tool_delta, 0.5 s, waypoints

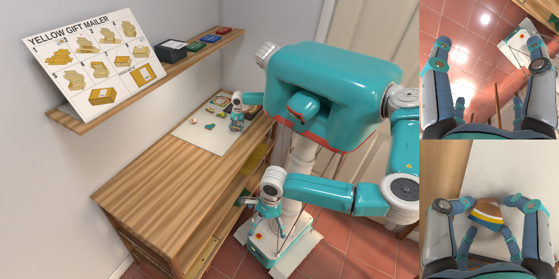R 129 952 1188, 0 100 1, -55 -1 83, 60, tips 0 -37 123, 37 0 123, 0 37 124, -37 0 123. L 158 755 420, 0 100 0, -64 0 77, 126, tips 0 73 123, 73 0 123, 0 -73 123, -73 0 123. Base. Camera 1797, -3 66 75, 100 5 0

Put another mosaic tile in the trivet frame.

R501500502500500500492t500503500i489500500m500497500r510500500 L500500500 B500500500
